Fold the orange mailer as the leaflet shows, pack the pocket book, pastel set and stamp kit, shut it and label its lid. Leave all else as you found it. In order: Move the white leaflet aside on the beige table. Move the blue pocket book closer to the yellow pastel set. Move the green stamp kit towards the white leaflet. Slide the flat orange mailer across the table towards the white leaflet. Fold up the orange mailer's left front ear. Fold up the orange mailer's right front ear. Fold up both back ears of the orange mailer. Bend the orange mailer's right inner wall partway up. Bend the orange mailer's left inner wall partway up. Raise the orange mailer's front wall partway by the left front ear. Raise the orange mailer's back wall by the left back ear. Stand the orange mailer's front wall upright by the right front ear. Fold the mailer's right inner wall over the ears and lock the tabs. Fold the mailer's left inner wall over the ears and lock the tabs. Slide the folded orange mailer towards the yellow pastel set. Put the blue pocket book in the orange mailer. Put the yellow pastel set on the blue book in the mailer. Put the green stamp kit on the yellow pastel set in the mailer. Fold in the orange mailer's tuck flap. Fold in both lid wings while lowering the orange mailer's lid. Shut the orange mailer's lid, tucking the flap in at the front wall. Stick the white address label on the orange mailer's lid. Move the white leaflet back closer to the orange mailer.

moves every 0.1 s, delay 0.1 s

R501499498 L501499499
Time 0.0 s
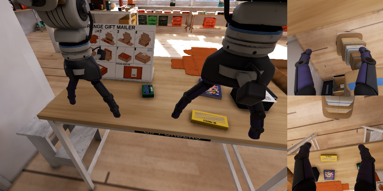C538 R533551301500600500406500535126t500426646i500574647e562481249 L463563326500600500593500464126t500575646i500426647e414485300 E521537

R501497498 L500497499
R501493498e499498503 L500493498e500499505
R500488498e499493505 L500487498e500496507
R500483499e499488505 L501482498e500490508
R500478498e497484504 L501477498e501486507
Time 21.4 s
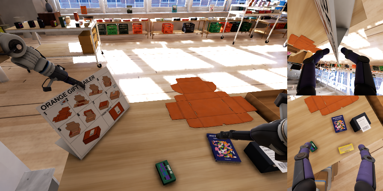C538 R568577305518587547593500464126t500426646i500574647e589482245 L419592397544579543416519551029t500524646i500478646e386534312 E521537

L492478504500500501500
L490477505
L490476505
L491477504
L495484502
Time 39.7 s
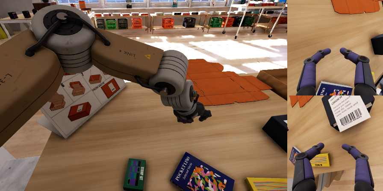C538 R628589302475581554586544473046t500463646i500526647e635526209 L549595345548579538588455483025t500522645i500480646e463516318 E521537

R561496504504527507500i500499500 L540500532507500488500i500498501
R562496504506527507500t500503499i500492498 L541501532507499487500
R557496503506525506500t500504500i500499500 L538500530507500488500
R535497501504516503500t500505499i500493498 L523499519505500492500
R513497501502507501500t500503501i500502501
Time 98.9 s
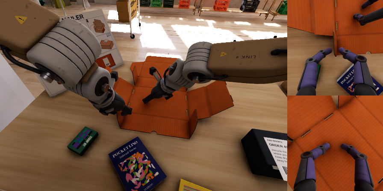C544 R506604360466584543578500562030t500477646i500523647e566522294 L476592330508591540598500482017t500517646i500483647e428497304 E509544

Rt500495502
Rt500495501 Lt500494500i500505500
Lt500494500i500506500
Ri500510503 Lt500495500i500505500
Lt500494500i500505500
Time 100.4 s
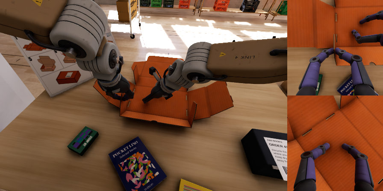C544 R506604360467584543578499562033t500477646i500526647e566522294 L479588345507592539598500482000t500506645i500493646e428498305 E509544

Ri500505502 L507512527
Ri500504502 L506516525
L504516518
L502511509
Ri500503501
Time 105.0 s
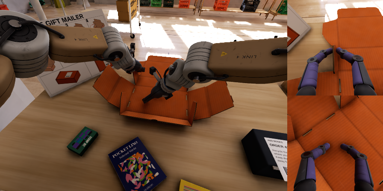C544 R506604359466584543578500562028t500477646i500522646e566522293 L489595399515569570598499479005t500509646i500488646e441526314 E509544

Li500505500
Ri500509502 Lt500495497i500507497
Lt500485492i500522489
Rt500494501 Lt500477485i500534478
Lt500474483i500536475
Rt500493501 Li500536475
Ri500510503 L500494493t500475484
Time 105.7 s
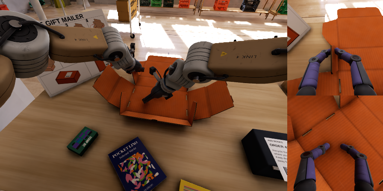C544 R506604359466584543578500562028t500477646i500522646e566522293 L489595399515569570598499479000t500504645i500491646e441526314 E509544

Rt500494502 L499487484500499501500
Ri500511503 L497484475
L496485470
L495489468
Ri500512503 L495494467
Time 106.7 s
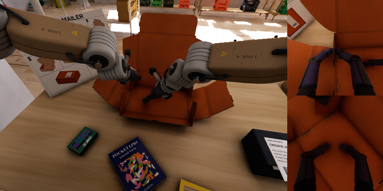C544 R506604359466584542578500563029t500476646i500522646e566522293 L486592375515568571598499480000t500504645i500491646e430516313 E509544

Rt500495502i500513503 L501507490
hold
Ri500513503
Rt500495502
R506498497499502499500
R512480494499504499500i500513503
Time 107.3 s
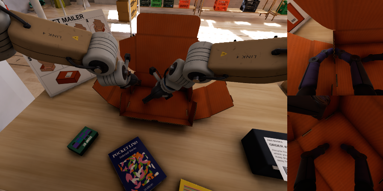C544 R506604359466584542578500563030t500476646i500523646e566522293 L486593373514569571598500481000t500504645i500491646e430516313 E509544

R520464490499509499500
R527459483500514499500t500503499i500496499
R532463478500517500500t500504498i500490497
R535465476500519500500t500504498i500489497
R534468477500519500500
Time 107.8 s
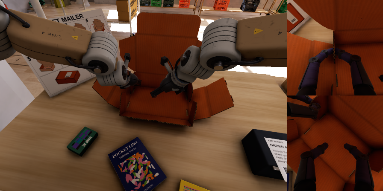C544 R517590353474584547588500548039t500474647i500530648e575509288 L486593373514569571598500481000t500504645i500491646e430516313 E509544

R532472477500521499500t500501500 Lt500476485
R531479477500524499500
R528486477501526500500
R527490476501527500500
R526492476501528499500
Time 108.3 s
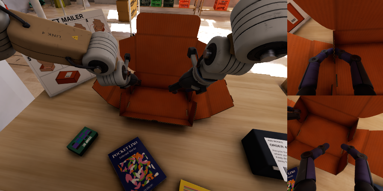C544 R533578342493584554599500512031t500476646i500523646e582497281 L486593373514569571598500481000t500504645i500491646e430516313 E509544

R521500481501523499500
R512514488501514499500
R505526495e492512510
R502530498e493516512
R501524498
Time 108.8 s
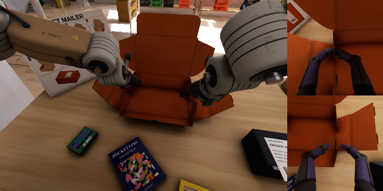C544 R542582335511583555598500481030t500476646i500523646e577496281 L486593373514569571598500481000t500504645i500491646e430516313 E509544

R500512498 Li500537474
hold
hold
hold
Rt500506500i500496500 Lt500477486i500535476
Lt500478487i500534477
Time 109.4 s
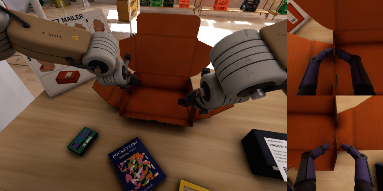C544 R542589335511583555598499481030t500476646i500523646e576500284 L486593373514569571598500481000t500504645i500491646e430516313 E509544

Rt500506500i500496500
Rt500506500i500496500 Lt500479488i500533478
Rt500505500i500496500
Rt500506500i500496500 Li500533479
Rt500506500i500496500
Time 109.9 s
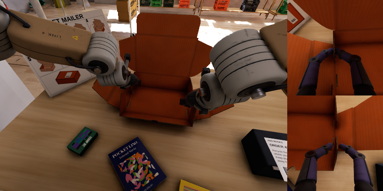C544 R542589335511583555598499481015t500486646i500517646e576500284 L486593373514569571598500481000t500504645i500491646e430516313 E509544

Rt500506500i500496500
Rt500506500i500496500
Rt500505500i500496500
Ri500496500
Ri500495500
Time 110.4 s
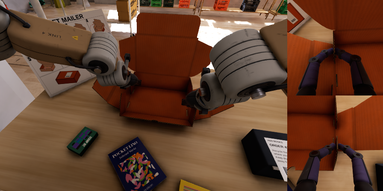C544 R542589335511583555598499481001t500495647i500512647e576500284 L486593373514569571598500481000t500504645i500491646e430516313 E509544

Rt500508496i500489495
Rt500517490i500477487 Lt500480488i500532479
Rt500524485i500469480
Rt500522486
Rt500522487
hold
R501501504
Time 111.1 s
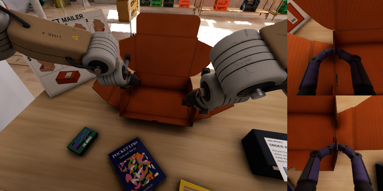C544 R542589335511583555598500481000t500497645i500510646e576500284 L486593373514569571598500481000t500504645i500491646e430516313 E509544

R502504512
R503508517
R503512518
R502515516 L500502498501500500500
R501517513 L500503497504500499500
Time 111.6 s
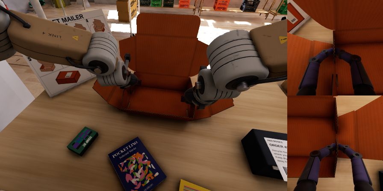C544 R543592342511583555598499481000t500497645i500510645e576504286 L486593373514569571598500481000t500504645i500491646e430516313 E509544

R500517509 L500504495508500499500
R498517506500500501500 L499504493512500498500
R499513503 L499504494514500497500
R499508500 L500503495515500497500
L500503496514500498500
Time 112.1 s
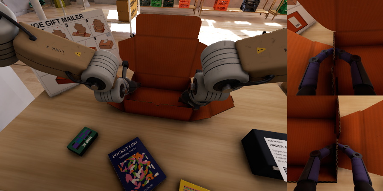C544 R543599347511583555598500480000t500497645i500510645e575510289 L486594371517551584598499481000t500504645i500491646e431521314 E509544

L500503497515500498500
L500503497513500497500
L500504497511500498500
L500504498510500498500
L500505498510500498500
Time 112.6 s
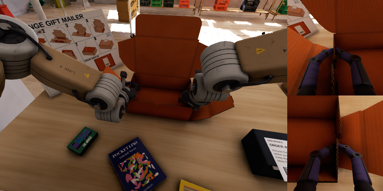C544 R543599347511583555598500480000t500497645i500510645e575510289 L486594371518533593598500481000t500504645i500491646e434527315 E509544

L500506497509500499500t500478487i500531481
hold
L500508497507500499500
hold
hold
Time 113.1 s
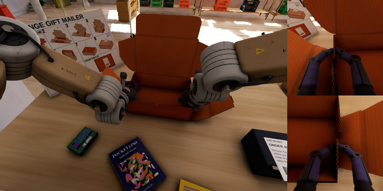C544 R543599347511583555598500480000t500497645i500510645e575510289 L486594372519531593598500480000t500504645i500491646e434528316 E509544

R500499499 L499507497
hold
hold
hold
R500499499
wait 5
Rt500521487 Lt500479487i500531481
Rt500520487i500471482 Lt500480487i500530481
Rt500516490i500475486 Lt500479487i500531480
R499500499t500506497i500491496
R499501499t500498500i500502500
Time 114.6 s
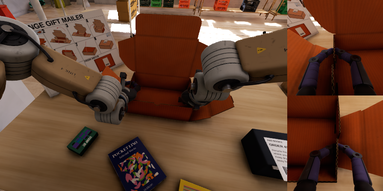C544 R543599347511583555598500481000t500497645i500510645e575510289 L486594372519531593598500480000t500504645i500491646e434528316 E509544

Rt500496500i500504500
Rt500495500i500505500
R500500499t500479500i500516500
Rt500471501i500527501
Rt500471501i500525501
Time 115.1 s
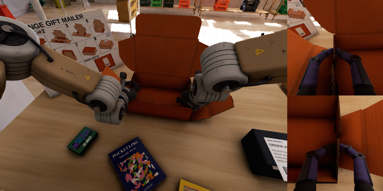C544 R543600347511583555598500481020t500483646i500520646e575510289 L486594372519531593598500480000t500504645i500491646e433528316 E509544

Rt500482500i500516500
Ri500507500
hold
Ri500503500
hold
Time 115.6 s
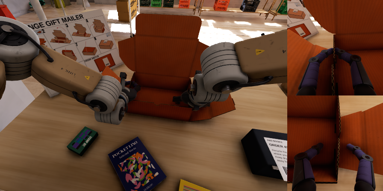C544 R543600347511583555598500481064t500459646i500540646e575510289 L486594372519531593598500480000t500504645i500491646e433528316 E509544

hold
R499498499
hold
R499497499i500500501
R500493500i500499500
R500487500
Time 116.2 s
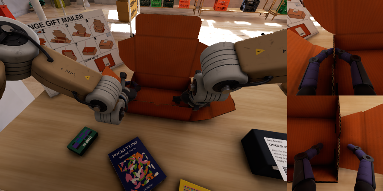C544 R543599347511583555598500481066t500459646i500542647e575510289 L486594372519531593598500480000t500504645i500491646e433528316 E509544

R502472502500499501500
R505458505500498503500
R514454506501499507500
R524459506501500511500
R536468504501500513500
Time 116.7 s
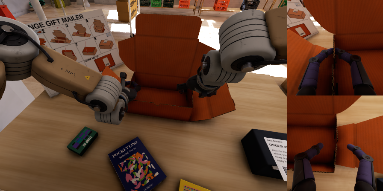C544 R546584349506583556598505482065t500459646i500541646e582502284 L486594372519531593598500480000t500504645i500491646e434528316 E509544

R546477501501500514500
R551483498501499515500
R552484498501500516500e557513464
R545493499497508514500e536511475
R538503501491516513500
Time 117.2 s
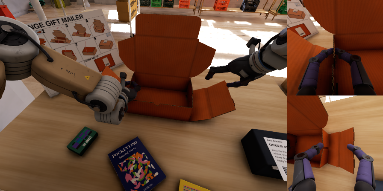C544 R567572350485581557594530483065t500459646i500541646e612504269 L485594371519531593598500480000t500504645i500491646e433528316 E509544

R532512503487522512500
R531516503486525512500
R531516502486526512500
R529516502486525512500
R518519501491517510500
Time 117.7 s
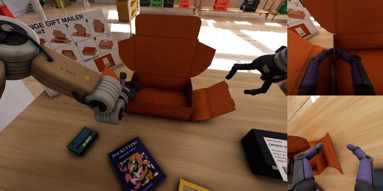C544 R586578351485588546572542444065t500459646i500541646e616509268 L485594371519531593598500480000t500504645i500491646e433528316 E509544

R505522501497507508500
R498524500501501507500
R495522500502500507500
R485515501502500509500
R474509504502500511500
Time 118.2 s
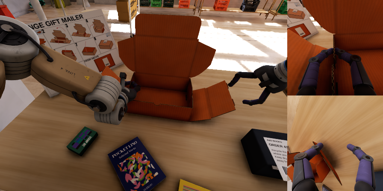C544 R590590352477588542555547431065t500459646i500541646e619517269 L485594371519531593598500480000t500504645i500491646e433528316 E509544

R467504505503500512500
R465503505503500512500
R465503505503500514500
R466503505503499515500
R466502505503500516500
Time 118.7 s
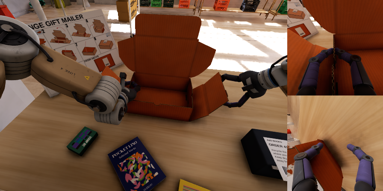C544 R572594355457578546542562434065t500459646i500541646e621527271 L485594371519531593598500480000t500504645i500491646e433528316 E509544

R466500505503500516500
R468493505503500514500t500499500
R470487504502500510500
R471480504502500506500e492495507
R472479504e490491510
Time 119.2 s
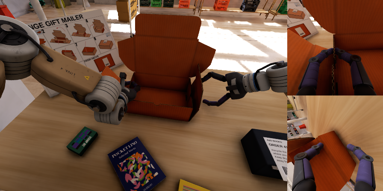C544 R557591357441565549527572436064t500460646i500541646e620533272 L485594371519531593598500480000t500504645i500491646e433528316 E509544

R473484504499499494500t500498501e481484516
R474493504497499485500
R478501503495500475500
R483507502494500469500
R487510501494500466500
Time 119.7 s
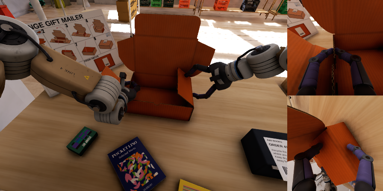C544 R545586360452574546538565435066t500458647i500541646e608523281 L485594371519531593598500480000t500504645i500491646e433528316 E509544

R490510501494500467500
R493506500496500477500t500502499i500496500
Rt500506499i500491499
Rt500507499i500488499
Rt500508499i500487498
